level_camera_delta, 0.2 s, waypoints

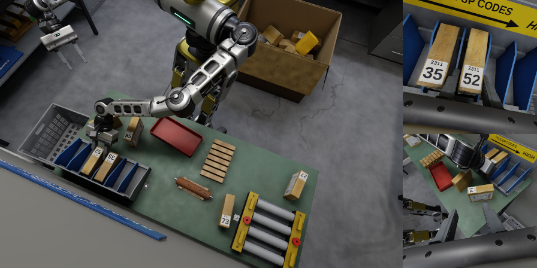R -443 717 586, 44 69 -58, -79 0 -61, 47. L -376 904 289, -26 73 -63, -92 0 38, 39. Base. Camera 987, 3 92 39, 100 -4 0

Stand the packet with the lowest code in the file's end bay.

R500499500500501500500 L505490505500500500500 B500500500
